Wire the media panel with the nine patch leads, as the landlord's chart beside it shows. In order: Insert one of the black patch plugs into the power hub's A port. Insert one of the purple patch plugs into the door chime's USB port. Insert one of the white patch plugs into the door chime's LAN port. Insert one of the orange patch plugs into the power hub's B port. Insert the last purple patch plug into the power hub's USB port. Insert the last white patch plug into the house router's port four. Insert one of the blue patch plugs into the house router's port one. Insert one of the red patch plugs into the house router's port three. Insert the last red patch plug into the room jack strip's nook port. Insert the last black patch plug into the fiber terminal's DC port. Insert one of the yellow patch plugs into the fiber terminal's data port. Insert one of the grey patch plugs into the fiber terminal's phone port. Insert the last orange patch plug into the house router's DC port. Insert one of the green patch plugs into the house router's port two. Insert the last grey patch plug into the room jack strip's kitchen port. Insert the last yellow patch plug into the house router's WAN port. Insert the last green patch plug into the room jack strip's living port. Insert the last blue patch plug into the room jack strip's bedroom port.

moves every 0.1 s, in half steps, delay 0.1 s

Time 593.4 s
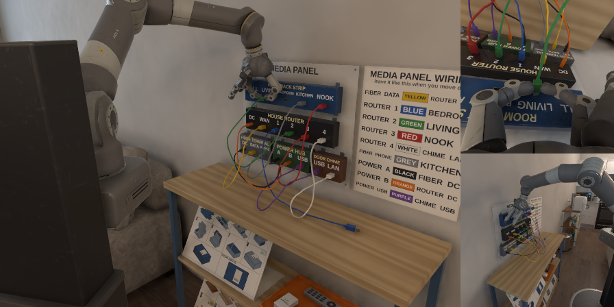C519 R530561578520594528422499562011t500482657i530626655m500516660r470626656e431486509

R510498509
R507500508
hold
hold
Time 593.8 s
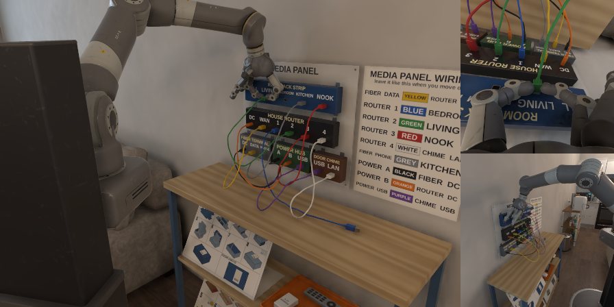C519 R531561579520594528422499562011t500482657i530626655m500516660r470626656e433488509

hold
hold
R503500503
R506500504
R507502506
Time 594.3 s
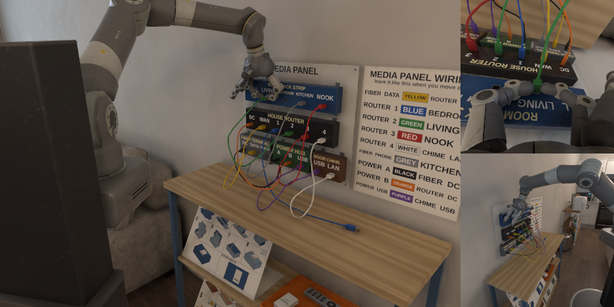C519 R531561579520594528422498562011t500482657i530626655m500516660r470626656e433488509

R507502508
hold
hold
hold
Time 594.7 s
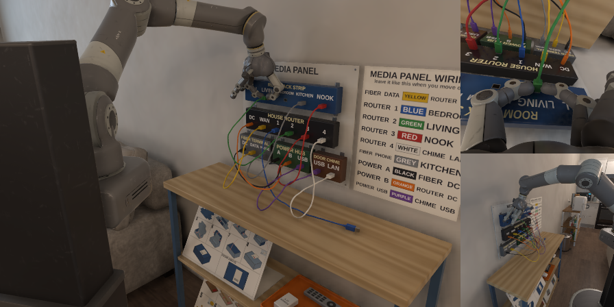C519 R531561579520594528422499562011t500482657i530626655m500516659r470626656e433488510

R503504503t500503499m500494498
R503504501t500500501m500499500
Rt500498500m500501500
R501502502t500497500m500502500
R492504497506502498500t500496499m500502499
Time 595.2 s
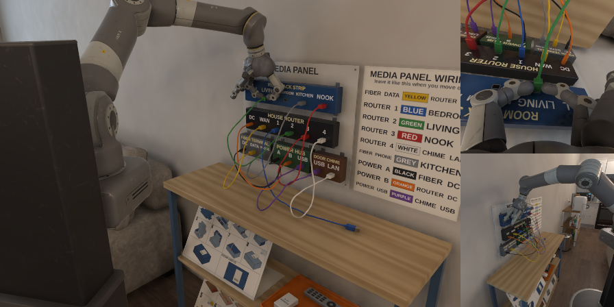C519 R532561580520594528422498562014t500481657i530626655m500518660r470626656e433488509

R483504489511506496500
R480504488513508495500t500498500m500502500
R486506491510506494500
R492508495505504496500
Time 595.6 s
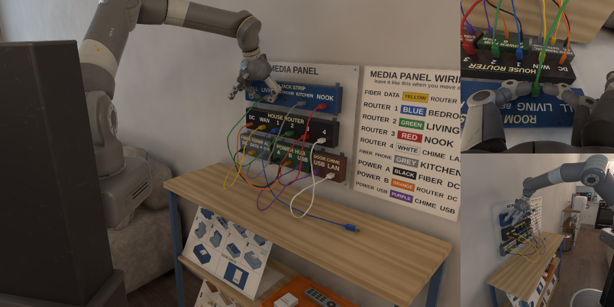C519 R529562578524591534424496565019t500478657i530626655m500520659r470626656e427485508

R497502497502502499500
hold
hold
Rt500505501i500499501m500497501r500499501
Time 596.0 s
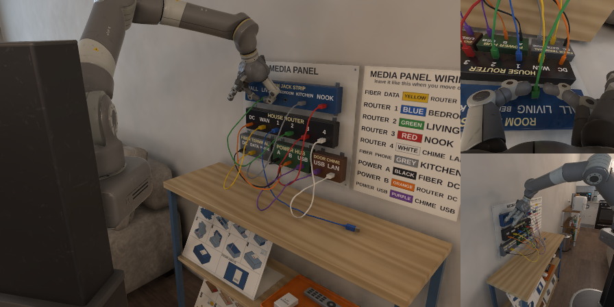C519 R528563577526590536425495566020t500477657i530626655m500520659r470626656e424484507

Rm500496501
Rt500505500m500495500r500499501
Rt500498500m500495500
Rm500498500
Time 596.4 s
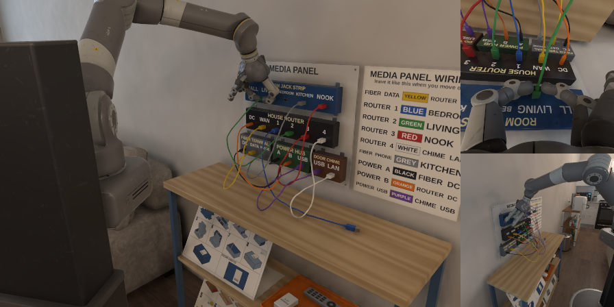C519 R528563577526590536425495566012t500481658i530625656m500517660r470625657e424484507

Rt500504498i500497503m500493496r500498502
Rt500510495i500495505m500486492r500495505
Rt500514492i500493506m500480487r500491508
Ri500492506r500491507
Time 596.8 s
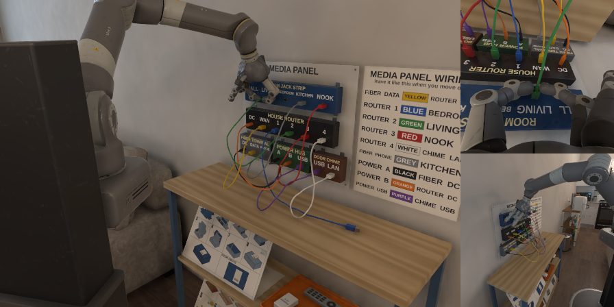C519 R528563577526590536425495566009t500481657i530622660m500514659r470622660e424484507

Rt500513493i500492506m500481489r500492506
Rt500509496i500492506m500486493r500492506
Rt500507497i500492505m500489495r500492505
Ri500492505r500492505
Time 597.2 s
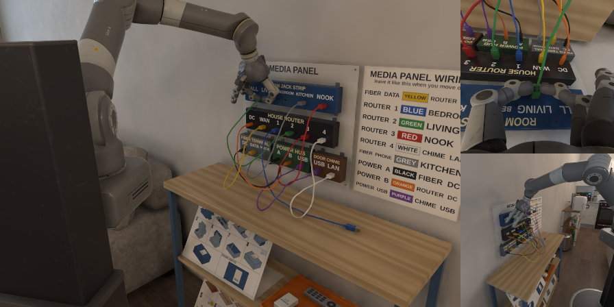C519 R528563577526590536425495566009t500482658i530612667m500514660r470611668e424484507

Ri500509494r500507494
Ri500514490r500514490
Ri500513490r500514490
Ri500509492r500512490
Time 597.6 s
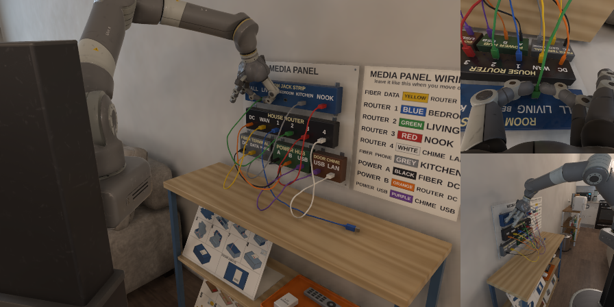C519 R528563577526590536425495566009t500482658i530618662m500514660r470617663e424484507

Ri500506494
Rr500504496
Rr500505495
hold
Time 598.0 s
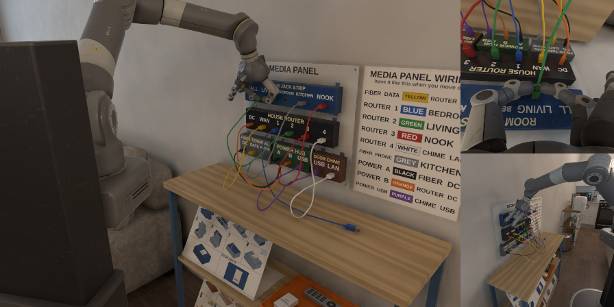C519 R528563577526590536425495566009t500482658i530626655m500514660r470624658e424484507

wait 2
R504500505
R508500510
R511498513
R514498514
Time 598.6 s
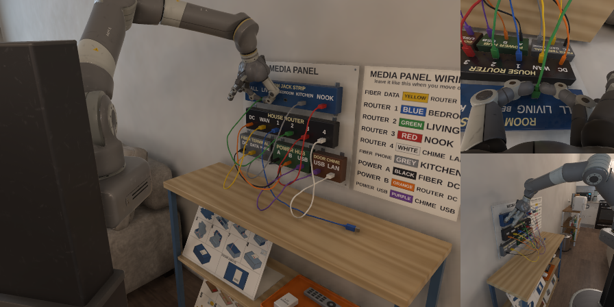C519 R528563577526590535425495566009t500482658i530626655m500514660r470625657e425484508

R514500514i500500501
R513504512
hold
hold
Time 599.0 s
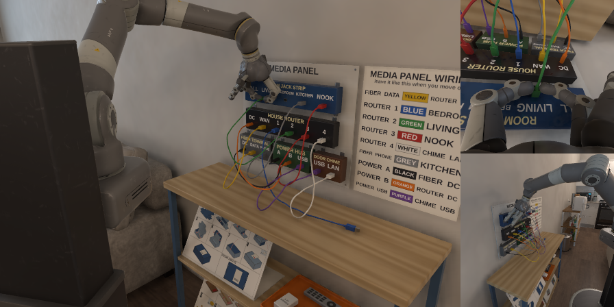C519 R529562578526590535425496566010t500482658i530627655m500514659r470625657e426485508

R508500510m500489495r500503497
R504500505t500503499m500495498r500502499
R501502502t500499500m500499500r500500501
R500502500t500498500m500501500
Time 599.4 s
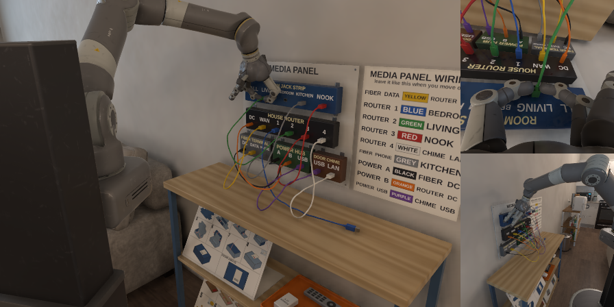C519 R529562578526590536425495566010t500482658i530626656m500514659r470626656e426485508

Rt500497500m500503500r500499501
Rt500497500m500504500
hold
R500500500m500502500
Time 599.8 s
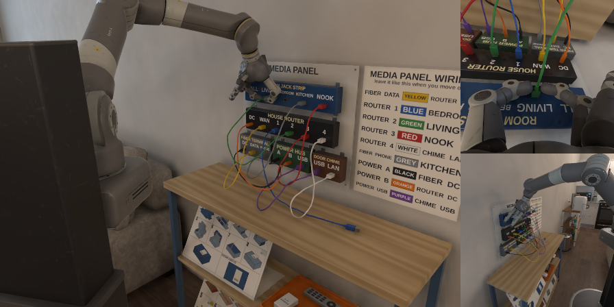C519 R529563579526590536425495566015t500479658i530626656m500517660r470624658e425485508

Rm500502500
R497494497t500501500m500500501e494502500
R483462485i500499501
R469430469502500499500
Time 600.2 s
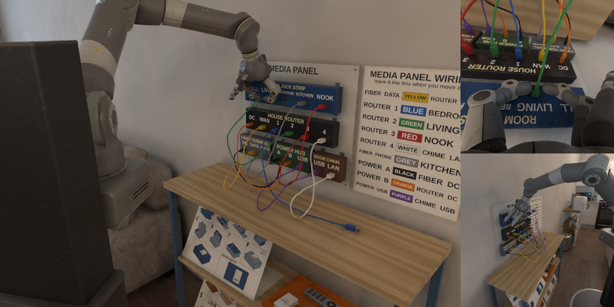C519 R529561578526590535425495566018t500478658i530626656m500519660r470625657e425485508

R460436440506500493500
R459468415511500489500
R470498405514500486500
R485518401516500485500
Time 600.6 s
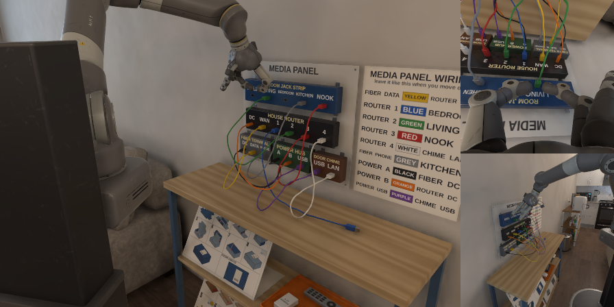C519 R520550564531585542424495565017t500479658i530625657m500519661r470625657e413473497

R503536407516500485500e483458444
R517546416514500486500e508468458
R533560440512500487500e535484486
R548572469511500489500e552510525
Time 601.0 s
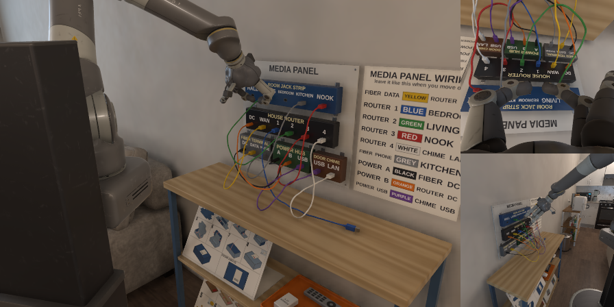C519 R522558545540576552424495565017t500479658i530625657m500519661r470625657e409464484

R561574502505500492500
R562570534
R563568551
R561568553500500500500
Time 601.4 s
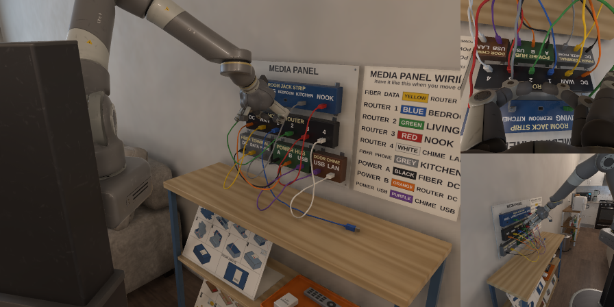C519 R535574547543572554424497565017t500479658i530625657m500519661r470625657e421470494

R549552543
R530532527
R519520516e517528521
R518520512r500499501e514526520
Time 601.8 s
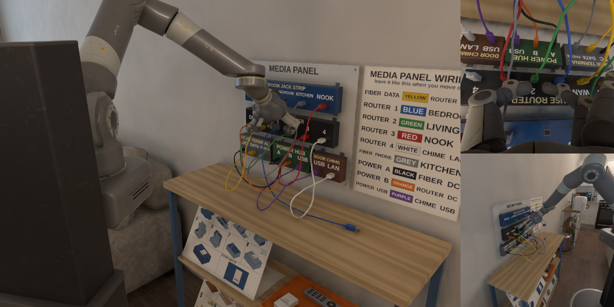C519 R544584555543572554424496565017t500479658i530625657m500519661r470625656e431481505

R516524513e515524516
R512526508t500500501r500498501e512522515
R507520506
R503514503
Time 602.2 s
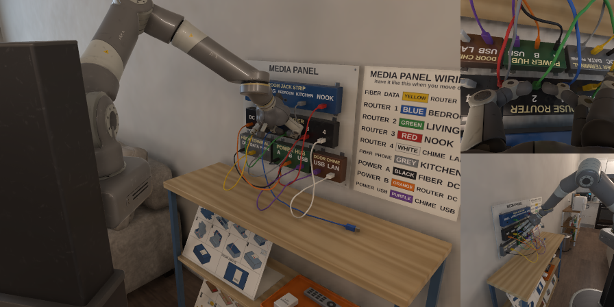C519 R547589557543572555424496565017t500479658i530625657m500519661r470625657e434486508

R503510501
hold
hold
R501504502t500502500m500498500
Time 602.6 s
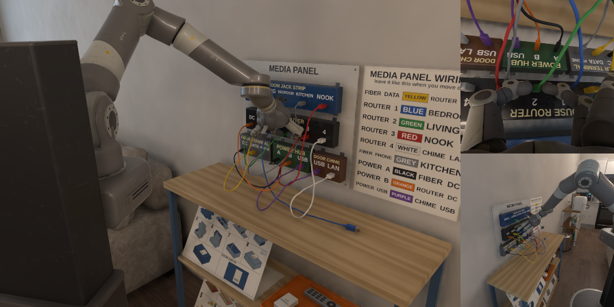C519 R548590557543572555424496565017t500479658i530625657m500519661r470625656e435488509

Rt500505500m500494500r500499501
hold
Rt500505499m500494499
Rt500501499m500500499
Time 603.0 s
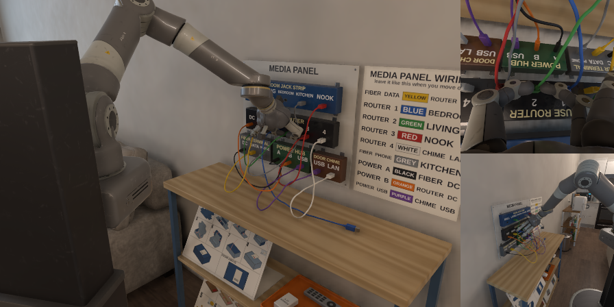C519 R548591557543572555424496565010t500482659i530625657m500515661r470626655e436488509

Rt500504497i500498501m500491495r500498502
Rt500510494i500495504m500482490r500496504
Rt500515490i500493506m500474483r500493506
Ri500492506m500474483r500493506
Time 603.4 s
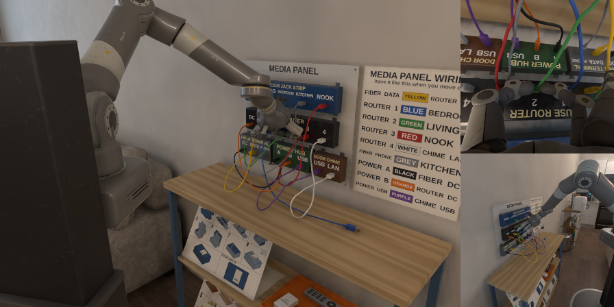C519 R548591557543572555424496565009t500482658i530622659m500514661r470625656e435488509

Rt500516490i500492506r500493506
Ri500492506m500473483r500492506
Ri500492505m500473482r500492506
Rt500517489i500492505r500492506
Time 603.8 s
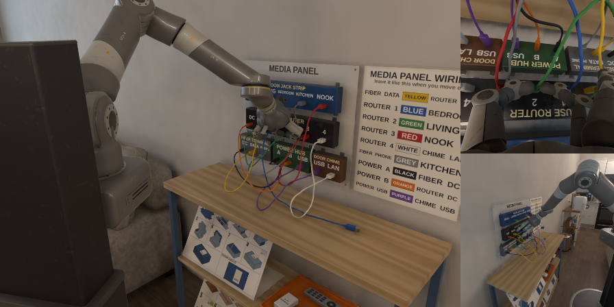C519 R548590557543572555424496565009t500482659i530614665m500514661r470620661e436488509

Ri500492505r500492506
Ri500505497r500503498
Ri500513490r500507495
Rr500507494
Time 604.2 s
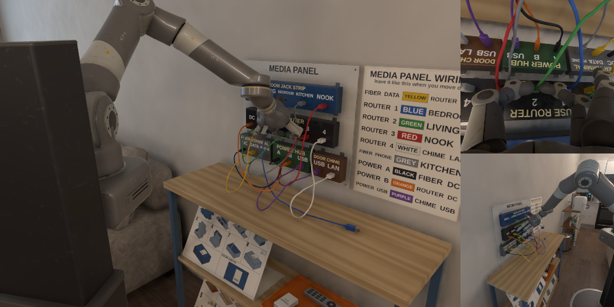C519 R548590557543572555424496565008t500482659i530612667m500514661r470620661e436488509

Ri500510492r500504496
R501502502
Ri500504497
Ri500503497
